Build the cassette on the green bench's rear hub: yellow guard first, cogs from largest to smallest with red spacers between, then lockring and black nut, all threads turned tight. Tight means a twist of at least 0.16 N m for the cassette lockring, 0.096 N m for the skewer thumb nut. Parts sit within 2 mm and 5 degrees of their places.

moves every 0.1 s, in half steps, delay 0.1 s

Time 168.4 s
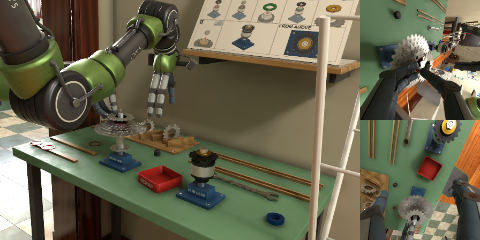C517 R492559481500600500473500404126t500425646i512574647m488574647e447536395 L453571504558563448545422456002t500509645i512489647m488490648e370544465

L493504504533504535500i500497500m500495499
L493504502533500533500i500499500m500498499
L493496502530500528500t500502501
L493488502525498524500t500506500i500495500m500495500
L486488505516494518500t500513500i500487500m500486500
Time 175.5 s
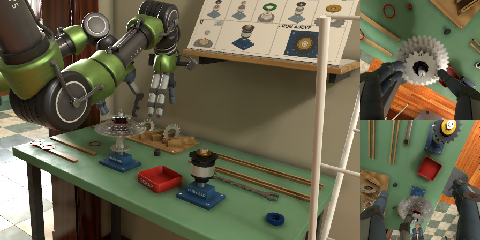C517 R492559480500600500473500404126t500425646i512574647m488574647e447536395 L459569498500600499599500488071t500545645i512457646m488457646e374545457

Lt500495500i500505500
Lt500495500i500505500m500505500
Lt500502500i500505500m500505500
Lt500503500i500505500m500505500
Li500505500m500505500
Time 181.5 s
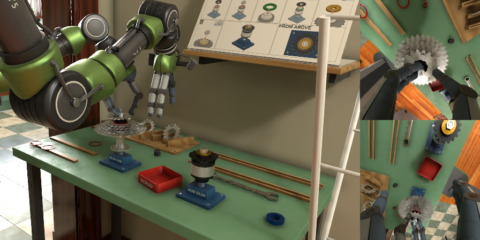C517 R492559480500600500473500404126t500425646i512574647m488574647e447536395 L459569498500600499598500520033t500536645i512489648m488484647e372545454

Li500480498m500482498
Li500490499m500494499
Li500495499
L500494498m500501500
L500488498m500501500
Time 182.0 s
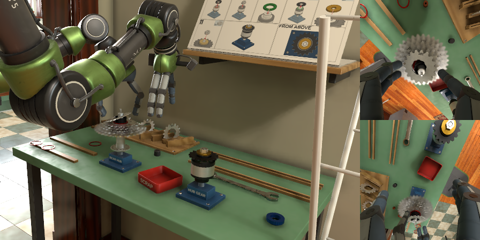C517 R492559480500600500473500404126t500425646i512574647m488574647e447536395 L459569498500600499598500520074t500546646i512456647m488454647e372545454

L499478498
L499468498
L499466498
L499472498
L499482498
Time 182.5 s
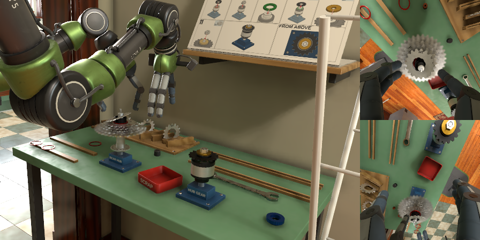C517 R492559480500600500473500404126t500425646i512574647m488574647e447536395 L459564497500600499598500520074t500546646i512455646m488455647e374545455

hold
hold
hold
L498498500500508500500t500499500i500501500
L498498500500516500500t500496500i500503500m500503500
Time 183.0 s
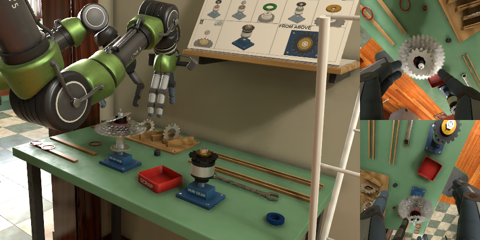C517 R492559480500600500473500404126t500425646i512574647m488574647e447536395 L459562497500600499598500519074t500546646i512455646m488455647e374545456

L496498499502532500500t500499500i500501500m500501500
L494500501502544500500m500501500
L494504501502550500500
L494508501500546498500
L496516499500532498500
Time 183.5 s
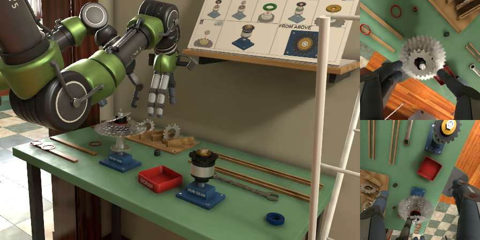C517 R492559480500600500473500404126t500425646i512574647m488574647e447536395 L458562498500600500600500492071t500544646i512457646m488456647e375544457

L497524497
L499526498
L499522498
L499516498
L499514498500500500500t500496500i500504500m500504500
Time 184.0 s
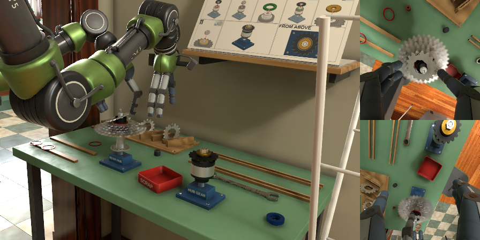C517 R492559480500600500473500404126t500425646i512574647m488574647e447536395 L458567498500600500598500482071t500544646i512457646m488456647e374545457

Lt500495500i500505500m500505500
Lt500500499i500505500m500505500
Lt500501500i500505500m500505500
Li500505500m500505500
Li500505500m500505500
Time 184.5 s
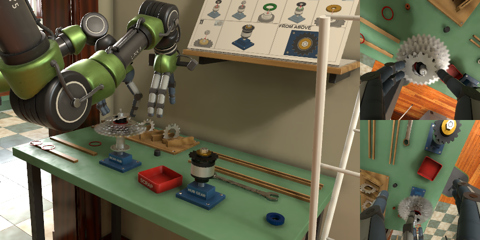C517 R492559480500600500473500404126t500425646i512574647m488574647e447536395 L458569498500600500598500482066t500544645i512462646m488461647e373545456

Li500505500m500505500
Li500505500m500505500
Li500505500m500505500
Li500505500m500505500
Li500505500m500505500
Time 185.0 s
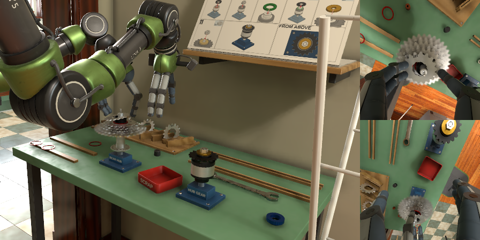C517 R492559480500600500473500404126t500425646i512574647m488574647e447536395 L458569498500600500598500482059t500545645i512470647m488469647e373545456

Li500505500m500505500
Li500505500m500505500
Li500505500m500505500
Li500505500m500505500
Li500505500m500505500
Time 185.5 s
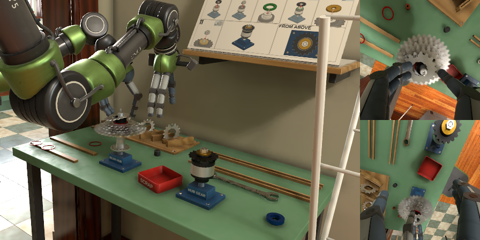C517 R492559480500600500473500404126t500425646i512574647m488574647e447536395 L458569498500600500598500482052t500545645i512476647m488476647e373545456

Li500505500m500505500
Li500505500m500505500
Li500505500m500505500
Li500505500m500505500
Li500505500m500505500
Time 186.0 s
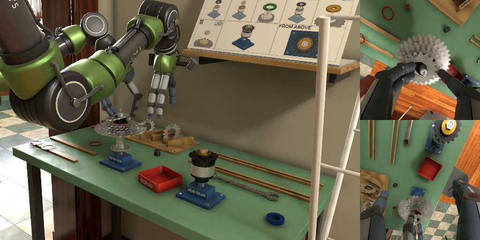C517 R492559480500600500473500404126t500425646i512574647m488574647e447536395 L458569498500600500598500482045t500545645i512483647m488483647e373545456

Li500505500m500505500
Li500505500m500505500
Li500505500m500505500
Li500505500m500505500
Li500505500m500505500
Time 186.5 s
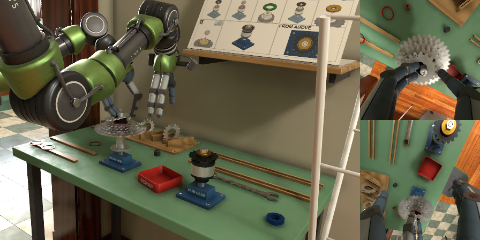C517 R492559480500600500473500404126t500425646i512574647m488574647e447536395 L458569498500600500598500482037t500545645i512491647m488491647e373545456

Lt500498500i500501499m500501499
Lt500495500i500502499m500502499
Lt500494499i500502498m500502498
Lt500493500i500503499m500503499
Lt500494500
Li500502500m500502500
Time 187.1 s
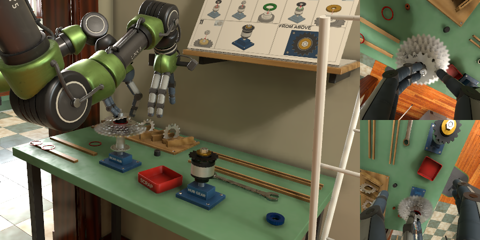C517 R492559480500600500473500404126t500425646i512574647m488574647e447536395 L458569498500600500598500482029t500542645i512496645m488495645e374545456

Lt500494500i500502500m500502500
hold
Lt500495500i500503500m500503500
Lt500496500m500503500
Lt500496499
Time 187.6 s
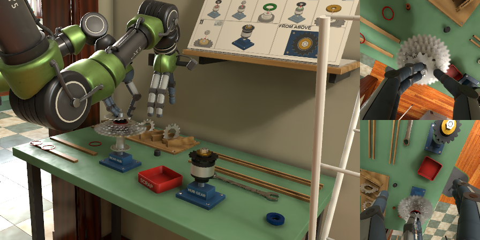C517 R492559480500600500473500404126t500425646i512574647m488574647e447536395 L458569498500600500598500482021t500536645i512498645m488498645e373545456

Lt500496499i500504499m500504499
Li500505499m500504499
Lm500505499
hold
hold
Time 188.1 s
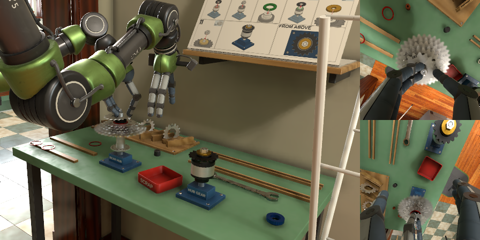C517 R492559480500600500473500404126t500425646i512574647m488574647e447536395 L458569498500600500598500482018t500535645i512500646m488499646e373545456

Lt500496500
Li500503499
hold
hold
hold
Lm500504498
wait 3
L503500497500496500500
L505500497500492500500
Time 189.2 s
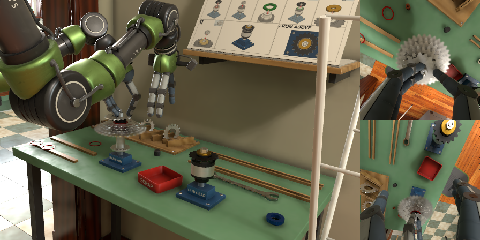C517 R492559480500600500473500404126t500425646i512574647m488574647e447536395 L458569498500600500598500482018t500535645i512500646m488500646e373545456

L507500496500490500500
L507500496500490500500t500495499i500504498m500506498
L509500496500490500500t500496499i500505498m500507497
L509500496500490500500m500507497
L507500498500490500500t500498500
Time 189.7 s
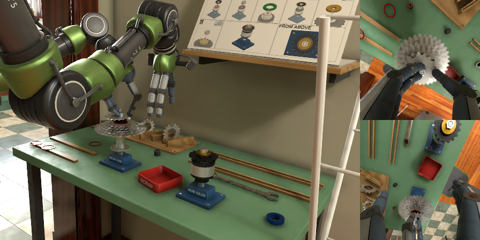C517 R491559481500600500473500404126t500425646i512574647m488574647e447536395 L459569498500600500599500489017t500533645i512499647m488498647e374545456

hold
L505500497500498500500
L505500495502504499500
Lm500509496
L507500498500500498500t500499500i500505498m500507497
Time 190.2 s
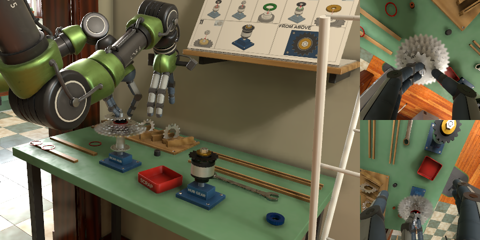C517 R491559481500600500473500404126t500425646i512574647m488574647e447536395 L459569498500600500600500491017t500532645i512499647m488497647e374545456

Li500502499m500502499
L507500498500498500500t500501500i500499500m500499500
Lt500503500i500498500m500498500
Lt500505500i500498499m500498499
Lt500505500i500497499m500498499
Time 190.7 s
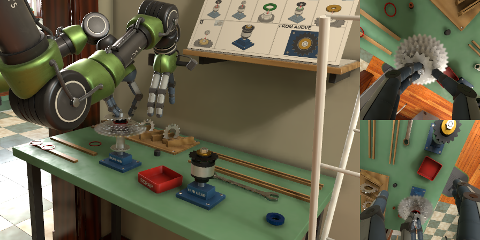C517 R492559480500600500473500404126t500425646i512574647m488574647e447536395 L460569498500600500600500492022t500534645i512495648m488493648e374545456

Lt500512500i500484499m500483499
Lt500519500i500466498m500466497
Lt500521501i500458497m500466498
Lt500512500i500474499m500476499
Lt500503500i500489500m500490500
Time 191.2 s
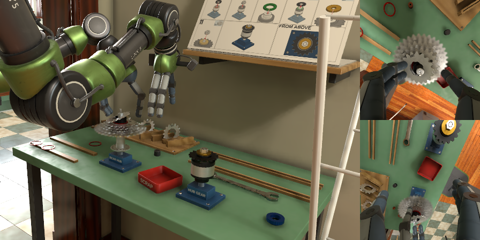C517 R492559480500600500473500404126t500425646i512574647m488574647e447536395 L460569497500600500600500492077t500555646i512460646m488462646e374545456

Lt500496499i500499501
L499500498t500494500i500501501
Lt500494500
Lt500494500
Lt500493500
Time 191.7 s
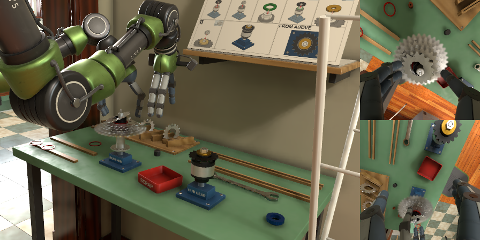C517 R492559480500600500473500404126t500425646i512574647m488574647e447536395 L460569497500600500600500492078t500551646i512456647m488456646e374545456

hold
hold
L499496498
L499490498
L499482498
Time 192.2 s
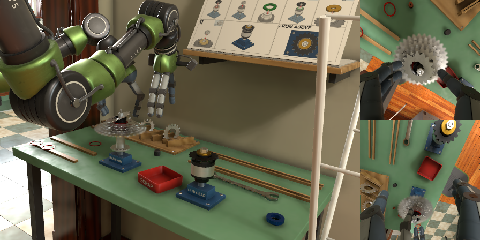C517 R492559480500600500473500404126t500425646i512574647m488574647e447536395 L460569497500600500600500492072t500545646i512456647m488456646e374545456

L498472500
L498466500
L499470498
L499476498
hold
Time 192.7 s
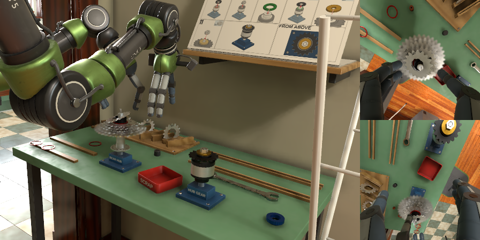C517 R492559480500600500473500404126t500425646i512574647m488574647e447536395 L460563497500600500600500492072t500545646i512456647m488456646e375544457

hold
hold
hold
L494498499500492500500
L488502499500486500500
L486514499500486500500
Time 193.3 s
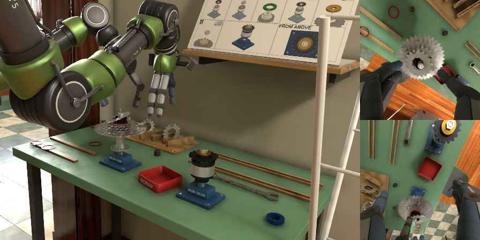C517 R492559480500600500473500404126t500425646i512574647m488574647e447536395 L459562497500600500600500493072t500545646i512456647m488456646e376544457

L490526498500490500500
L494528499
L499524498
L499520498
L499516498
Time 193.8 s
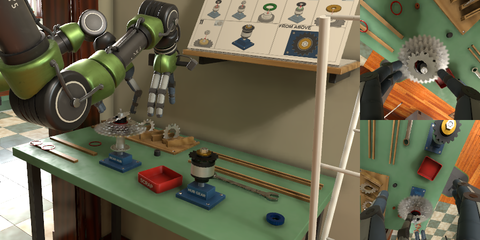C517 R492559480500600500473500404126t500425646i512574647m488574647e447536395 L458567498500600500600500500072t500545646i512456647m488456646e373545455

hold
hold
L499500498
Li500504500m500504500
Li500505500m500505500
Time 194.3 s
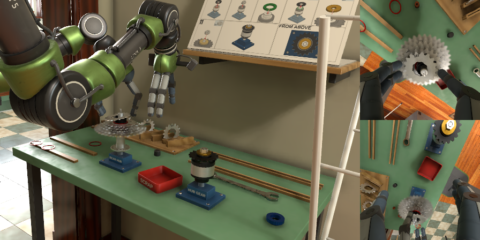C517 R492559480500600500473500404126t500425646i512574647m488574647e447536395 L458569497500600500600500500072t500545646i512456647m488456646e372545455

Li500505500m500505500
Li500505500m500505500
Li500505500m500505500
Li500505500m500505500
Li500505500m500505500
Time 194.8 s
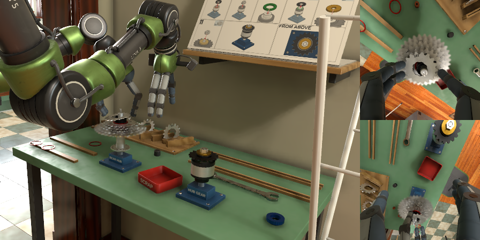C517 R492559480500600500473500404126t500425646i512574647m488574647e447536395 L458569497500600500600500500065t500545646i512464647m488463646e372545455

Li500505500m500505500
Li500505500m500505500
Li500505500m500505500
Li500505500m500505500
Li500505500m500505500
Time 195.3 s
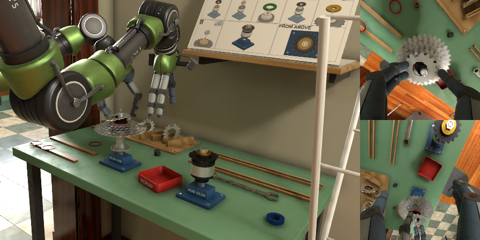C517 R492559480500600500473500404126t500425646i512574647m488574647e447536395 L458569497500600500600500500058t500545646i512471647m488470646e372545455

Li500505500m500505500
Li500505500m500505500
Li500505500m500505500
Li500505500m500504500
Li500505500m500504500
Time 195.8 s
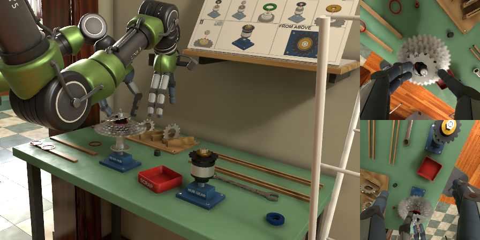C517 R492559480500600500473500404126t500425646i512574647m488574647e447536395 L458569497500600500600500500051t500545646i512478647m488478646e372545455

Li500505500m500504500
Li500505500m500504500
Li500505500m500504500
Li500505500m500504500
Li500505500m500504500
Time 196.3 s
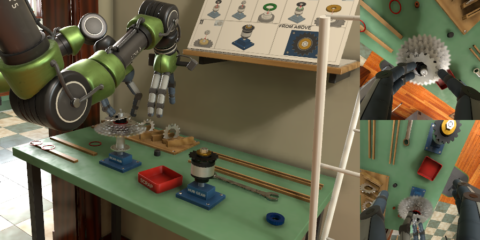C517 R492559480500600500473500404126t500425646i512574647m488574647e447536395 L458569497500600500600500500044t500545646i512485647m488483646e372545455

Li500506500m500504500
Li500506500m500504500
Li500506500m500505500
Li500505500m500505500
Lm500505500
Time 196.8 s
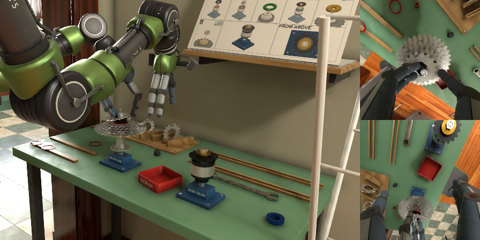C517 R492559480500600500473500404126t500425646i512574647m488574647e447536395 L458569497500600500600500500038t500545646i512492647m488488646e372545455

Lm500505500
Lm500502500
Lt500496500i500503499m500501499
Lt500494500i500504498m500502499
Li500504498
Lt500494499i500504498m500502499
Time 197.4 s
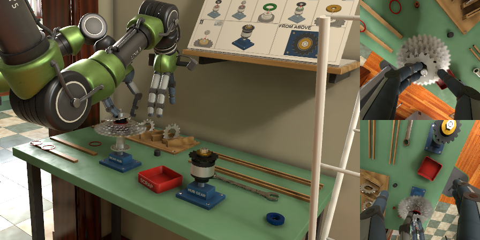C517 R492559480500600500473500404126t500425646i512574647m488574647e447536395 L458569497500600500600500500031t500544646i512497646m488494646e372545455

Li500503499m500502499
Lt500494499
Lt500496500i500504500m500503500
Lt500497500
Lt500497500i500504499m500503500
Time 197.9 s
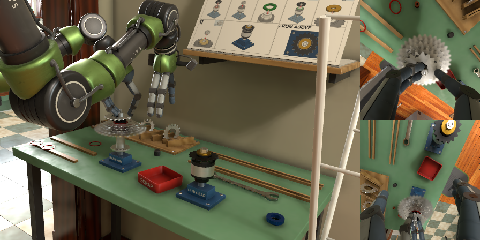C517 R492559480500600500473500404126t500425646i512574647m488574647e447536395 L458569498500600500600500500022t500537645i512500645m488497645e372545455

Lt500497500m500503500
Lt500497500m500503500
Lt500497500i500503499
Lt500496500m500503499
Lm500503499
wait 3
Lm500504498
hold
hold
Lm500503499
hold
L502500499500502500500
L505500497500506500500
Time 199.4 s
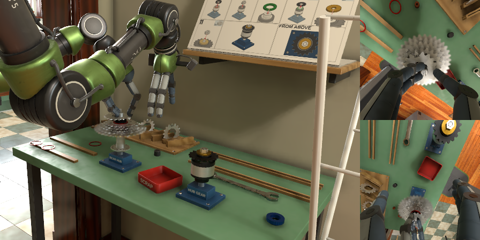C517 R492559480500600500473500404126t500425646i512574647m488574647e447536395 L458569498500600500600500500018t500536645i512501646m488499646e372545455

L507500498500508500500m500504498
L509500496500510500500i500504498
L509500496500508500500m500506498
L509500496500508500500
L509500496i500505498
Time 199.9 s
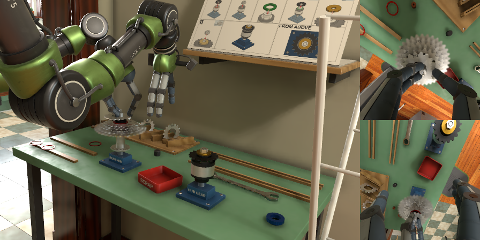C517 R491559481500600500473500404126t500425646i512574647m488574647e447536395 L458569498500600500600500494018t500533645i512499647m488498647e373545456

L507500498t500498500m500506498
hold
L505500495500504498500m500506497
hold
L505500495500500500500i500505498m500505498
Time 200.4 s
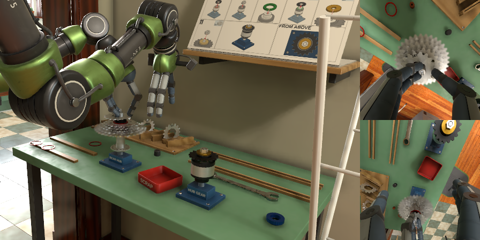C517 R491559481500600500473500404126t500425646i512574647m488574647e447536395 L459569498500600500600500491018t500532645i512498647m488497647e374545456

Lt500500499i500502499m500502499
Lt500501500i500499500m500499500
Lt500503500i500498500m500498500
Lt500504501i500498500m500498500
Lt500505500i500497499m500497499
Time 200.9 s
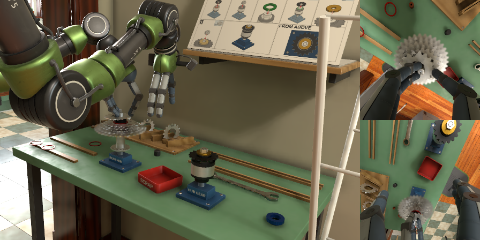C517 R492559481500600500473500404126t500425646i512574647m488574647e447536395 L459569497499600500600501492022t500533645i512495648m488494648e374545456

Lt500512501i500484499m500483499
Lt500519500i500466498m500466497
Lt500521500i500457495m500457495
Lt500513500i500469497m500474499
Lt500504500i500488500m500491501
